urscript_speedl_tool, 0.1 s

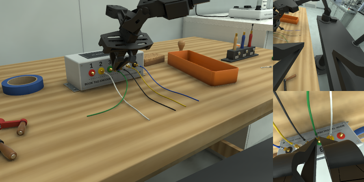R -61 196 683, -41 80 43, -78 -7 -62, 7. L -151 -12 276, 83 50 26, 28 3 -96, 66. Camera 264, 0 37 93, 100 1 0

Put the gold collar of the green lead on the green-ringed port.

speedl(in_tool([0.000, 0.000, 0.000, 0.00, 0.02, 0.02]), a=5) # right
rq_move(255) # right
speedl(in_tool([0.000, 0.000, 0.000, 0.00, 0.00, 0.00]), a=5) # left
rq_move(0) # left
